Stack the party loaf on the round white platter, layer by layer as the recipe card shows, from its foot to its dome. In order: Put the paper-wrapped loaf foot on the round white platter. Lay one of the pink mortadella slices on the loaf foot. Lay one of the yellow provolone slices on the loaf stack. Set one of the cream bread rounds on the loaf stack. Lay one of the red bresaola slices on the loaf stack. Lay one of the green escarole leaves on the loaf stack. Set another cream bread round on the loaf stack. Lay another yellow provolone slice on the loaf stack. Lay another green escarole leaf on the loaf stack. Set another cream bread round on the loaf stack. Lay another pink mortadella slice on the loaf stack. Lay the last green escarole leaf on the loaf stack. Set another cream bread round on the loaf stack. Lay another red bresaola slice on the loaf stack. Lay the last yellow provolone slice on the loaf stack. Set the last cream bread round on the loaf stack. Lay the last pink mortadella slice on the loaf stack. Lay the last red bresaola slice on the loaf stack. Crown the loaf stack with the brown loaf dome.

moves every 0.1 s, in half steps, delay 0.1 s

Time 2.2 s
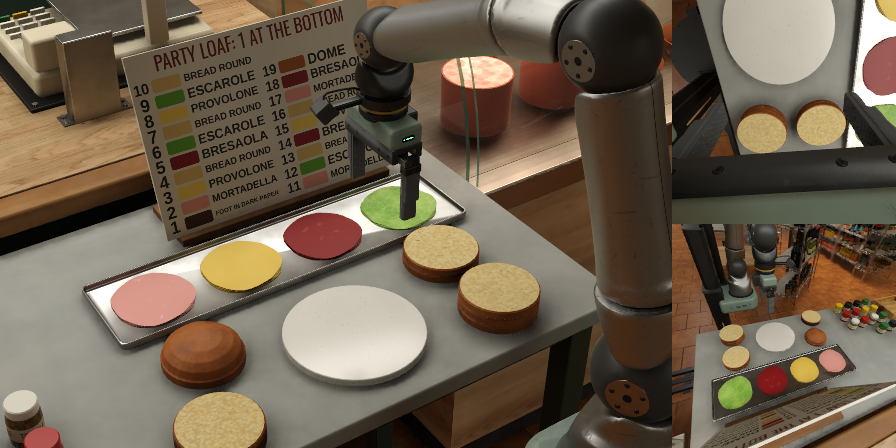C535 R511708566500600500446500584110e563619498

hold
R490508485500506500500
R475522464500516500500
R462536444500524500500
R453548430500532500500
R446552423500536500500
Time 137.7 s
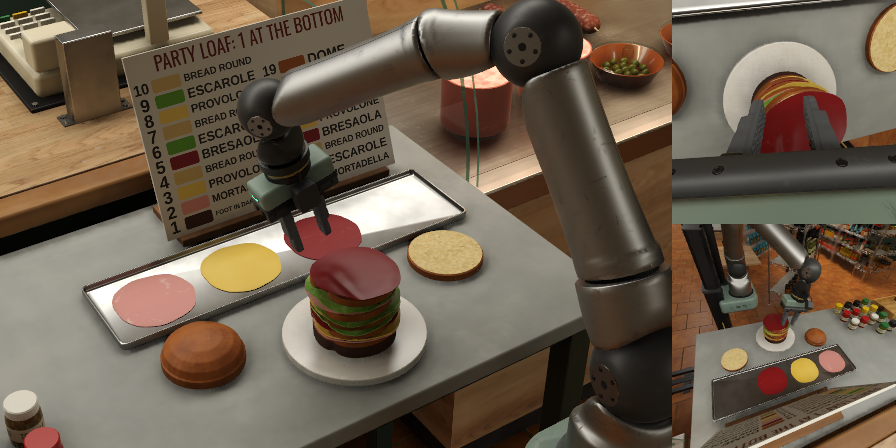C535 R484731573519598511582478552035e549638535

R450558580493500514500e474564566
R450558580493500514500e473572564
R449558578493500514500
R451554574493500514500
R457550568493498514500
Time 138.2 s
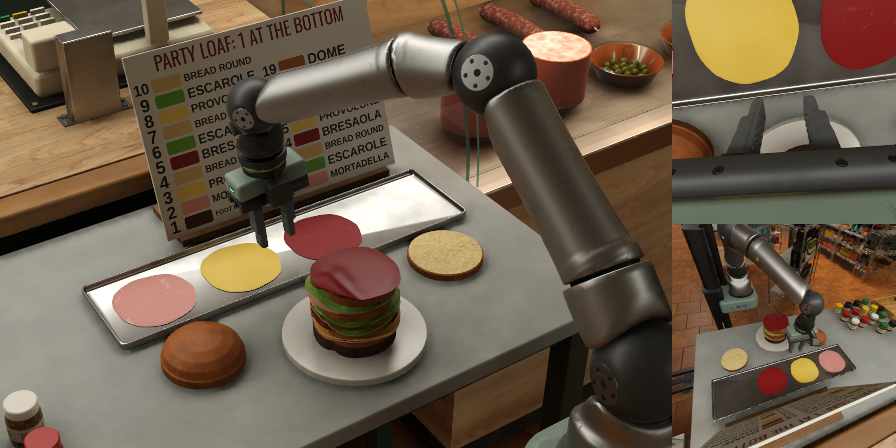C535 R470746594506600503585493553035e541658551

R465542555495498511500
R475528538497500507500
R486514519499500506500
hold
hold
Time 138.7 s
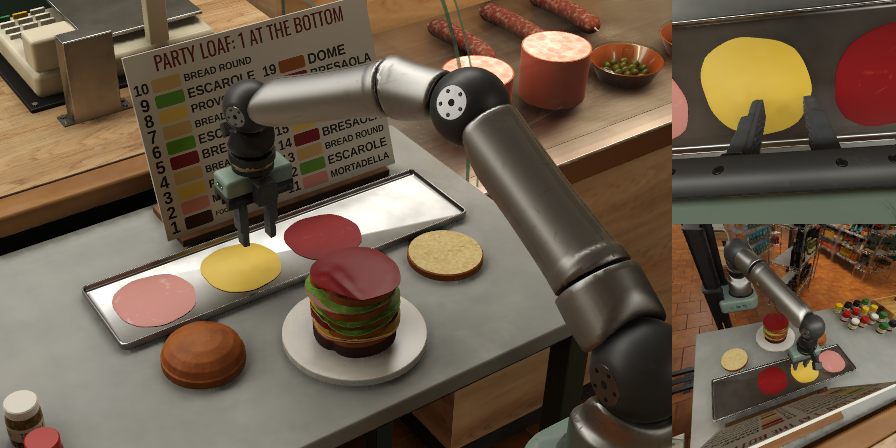C535 R464753603500600500584500554035e537669557

hold
R498520501
R498540501
R497546499e496524512
R498540501
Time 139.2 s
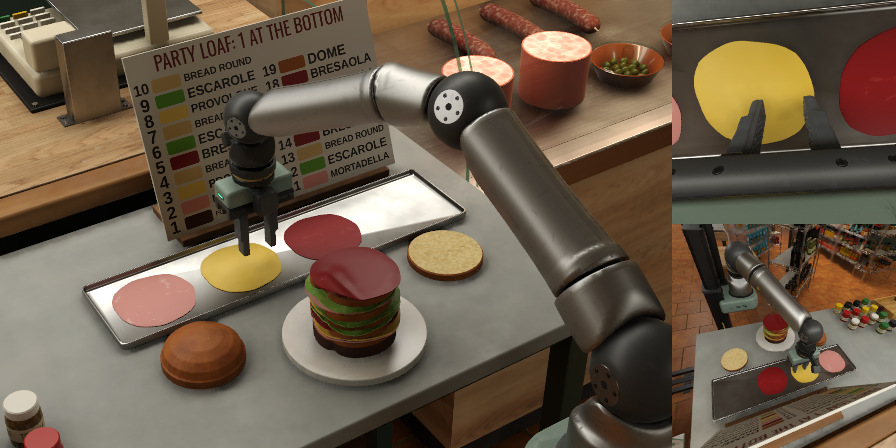C535 R464759603500600500584500554035e537671557

R501534502
R499526498
R499520498
R499520498499500498497
hold
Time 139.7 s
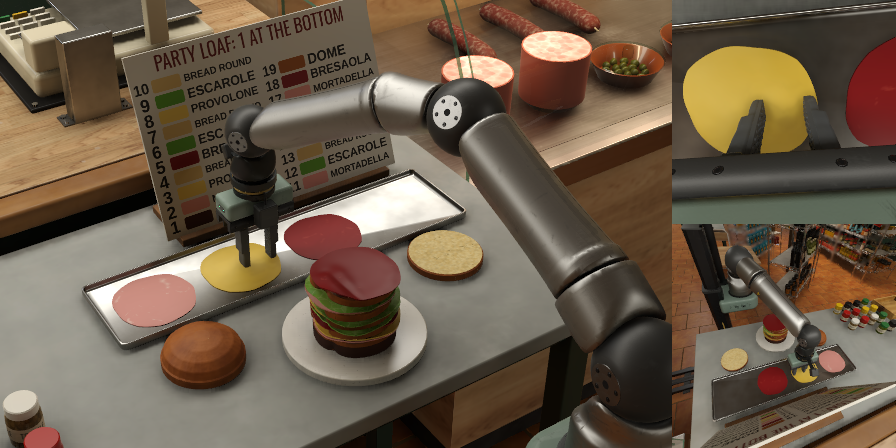C535 R464763604500600500584500553034e536674559

hold
hold
R502520499500500500493
hold
hold
hold
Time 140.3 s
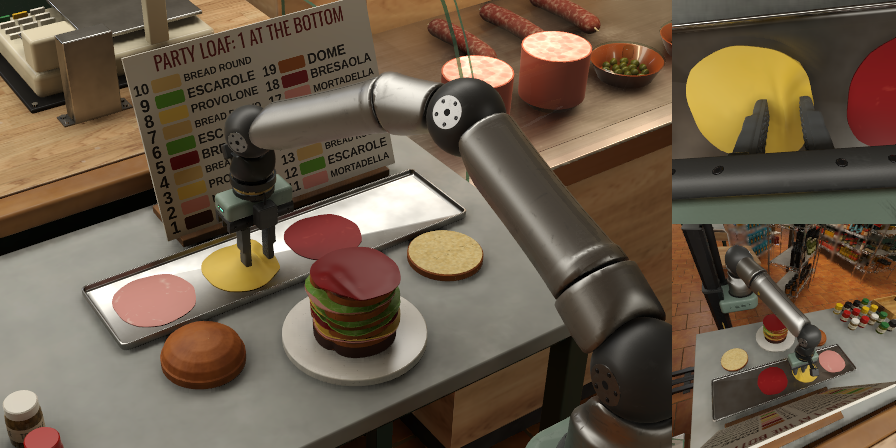C535 R464763603499600501584500554028e536674559

R502514499
R502508499
R502504499499500498496
R502504499499500498490
hold
R500504500500500500509
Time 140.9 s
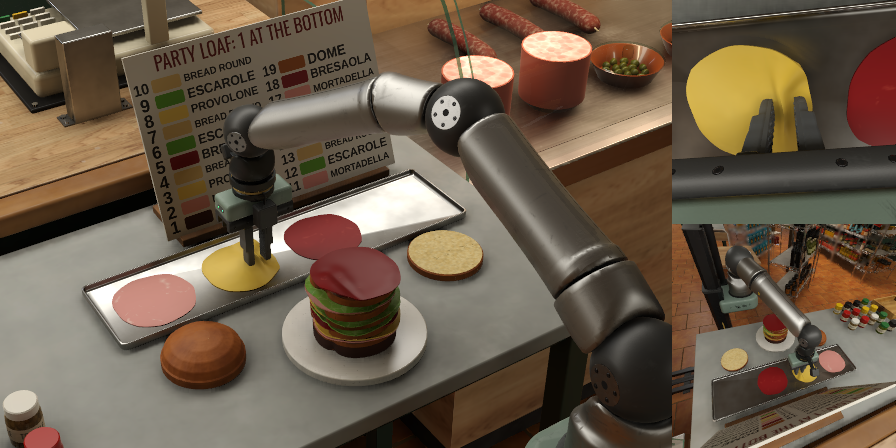C535 R464763603500600500584500554018e536674559

R500504500500500500492
hold
hold
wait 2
R502500499
R502498499
